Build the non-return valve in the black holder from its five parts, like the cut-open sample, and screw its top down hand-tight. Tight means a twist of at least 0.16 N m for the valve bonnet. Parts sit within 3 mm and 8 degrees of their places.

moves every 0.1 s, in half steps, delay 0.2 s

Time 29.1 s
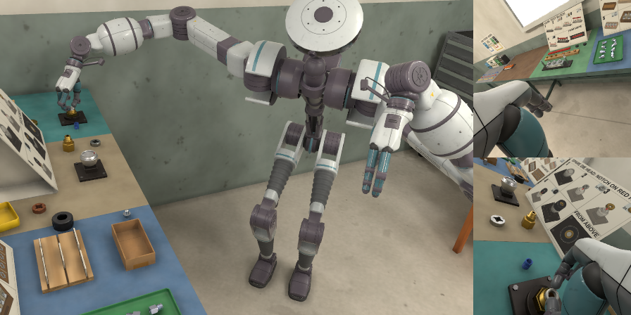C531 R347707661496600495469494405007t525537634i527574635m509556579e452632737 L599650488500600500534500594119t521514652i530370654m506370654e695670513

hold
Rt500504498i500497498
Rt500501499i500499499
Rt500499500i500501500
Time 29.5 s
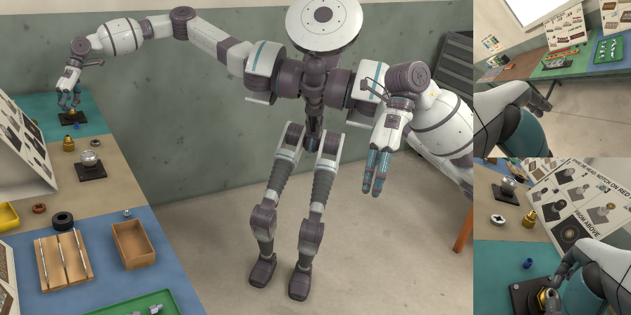C531 R347707661496600495469494405007t524538633i527574636m509556579e452632737 L598650488500600500534500594119t521514652i530370654m506370654e695670513

R499498498
R500488500t500499500
R500478500t500498500i500502500
R502460499502504499500t500497500i499505500m500499503
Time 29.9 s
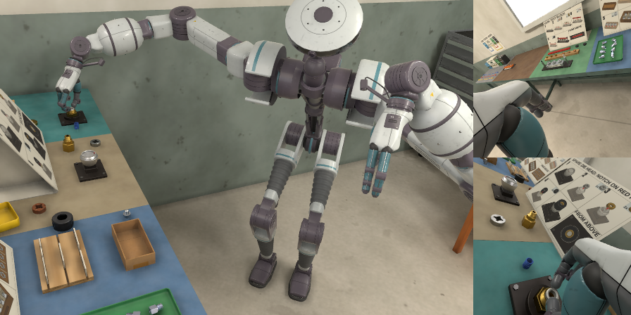C531 R347707661496600495469494405008t524537633i527575636m509556579e452632737 L598650488500600500534500594119t521514652i530370654m506370654e695670513

R504448492502506499500t500495500i499507499m500498508
R520450467500508500500t500498500m500498509e511458501
R539462436500508500500m500500508
R551478416502508499500t500502500m500501506
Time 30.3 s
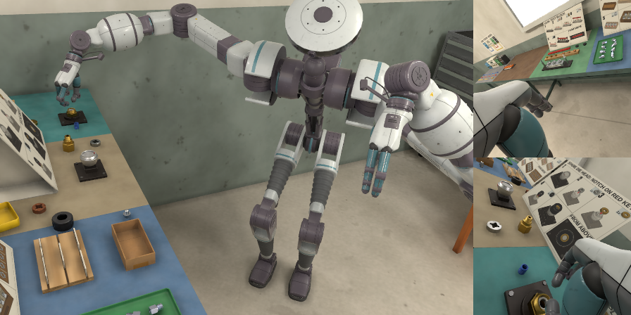C531 R347700661497600496466495406013t524533633i526580636m509554582e454628737 L598650488500600500534500594119t521514652i530370654m506370654e695670513

R554490411500508500500
R556498407499508498500m500500502
R556500407499508498500m500500501
R556502407500506500500
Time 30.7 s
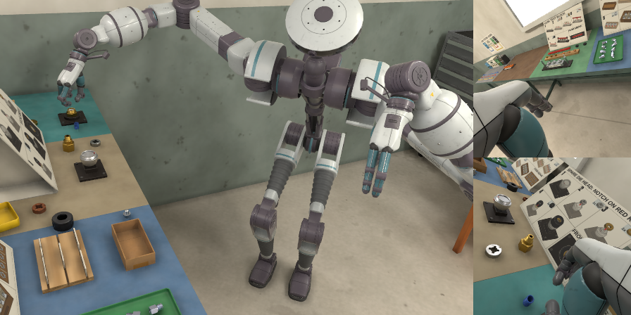C531 R357694645497600497461496408014t524534633i526582635m509555591e455618736 L599650488500600500534500594119t521514652i530370654m506370654e695669513

R556500407500506500500
R558500406499508498500
R558500406497508500500e486434444
R556500407498508501500e484432438
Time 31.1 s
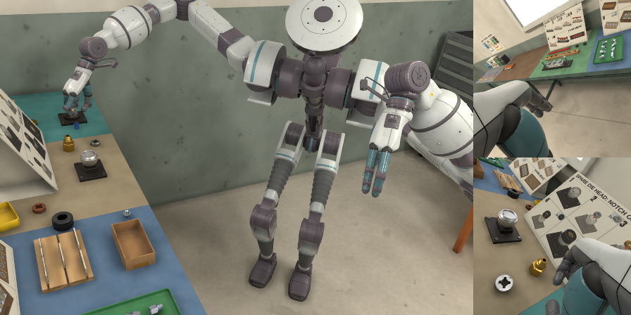C531 R370694623497600498455497411013t524534633i526582635m509555592e453604727 L598650488500600500534500594119t521514652i530370654m506370654e695669513

R556500407500508500500e481454444
R556498407499508498500e478458441
R556502407499508498500e478450428
R556500407500508500500
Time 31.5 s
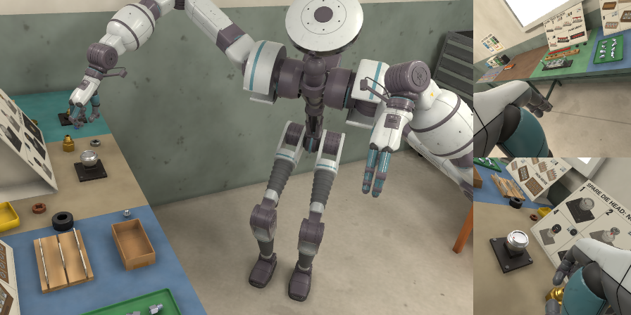C531 R381694605497600498450497413013t524534633i526582635m509555592e450594717 L599650488500600500534500594119t521514652i530370654m506370654e694669513

R556500407499508498500
R558500408499508498500
R554500411499508498500e467508449
R554500411498508501500e461522451
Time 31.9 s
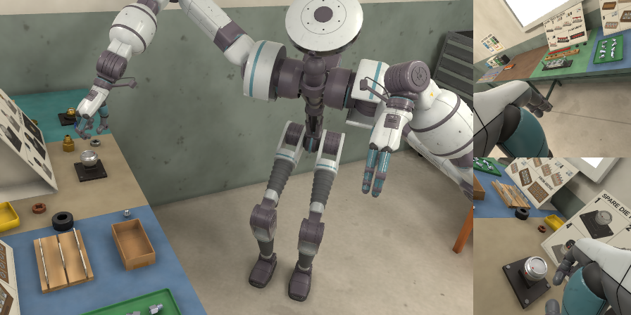C531 R393694586498600499445498417013t524534633i526582635m509555592e445584701 L599650488500600500534500594119t521514652i530370654m506370654e695669513

R555502408500506500500e454536452
R556502407499506498500e449550451
R555502408499508498500e448554447
R551500416500508500500e454550442
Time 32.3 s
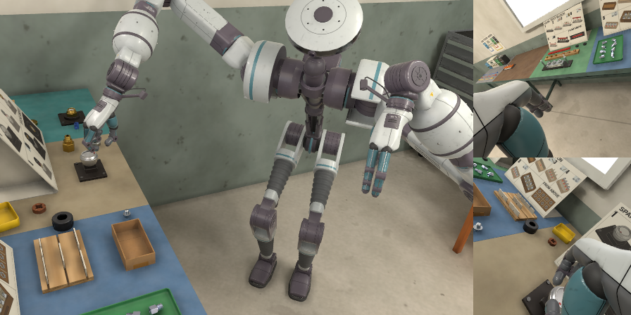C531 R405694567498600499440498420013t524534633i526582635m509555592e437588689 L598650488500600500534500594119t521514652i530370654m506370654e694670513

R547500424500506500500e463538437
R545500428499506498500e472522433
R544500430497506500500e477518429
R542500431498506501500e486502424
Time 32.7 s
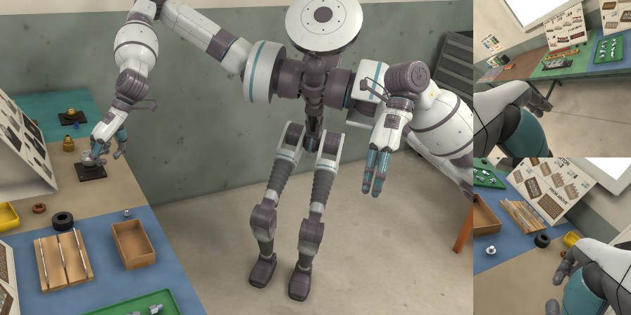C531 R416694549499600500436499423013t524534633i526582635m509555592e427597677 L598650488500600500534500594119t521514652i530370654m506370654e694670513

R544502427500506500500e498478407
R549500417499506498500e511458389
R551506413499506498500
R553514415499508498500
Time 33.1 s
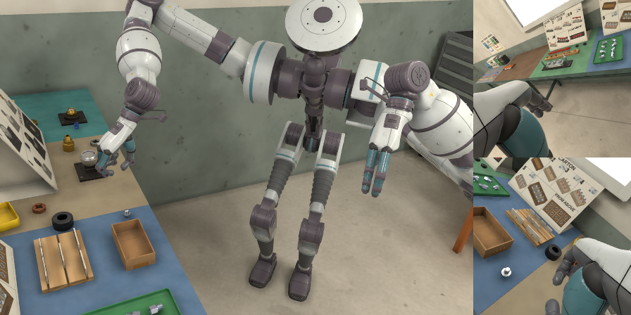C531 R425694534499600500432499427013t524534633i526582635m509555592e425596659 L598650488500600500534500594119t521514652i530370654m506370654e694670513

R542524431499508498500
R528532455499508498500
R515534478497506500500
R505530493497504500500
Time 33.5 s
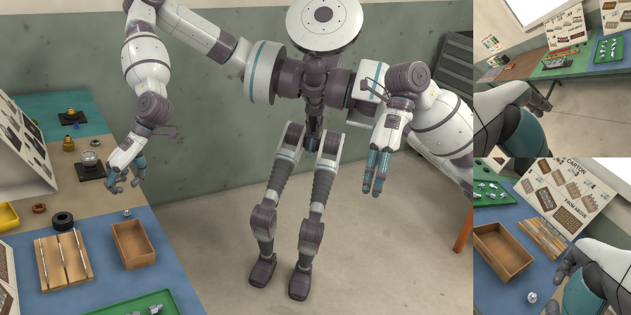C531 R436697516499600501428500431013t524534633i526582635m509555592e429589634 L599650488500600500534500594119t521514652i530370654m506370654e695669513

R500520500
hold
R500502500500500500500
hold
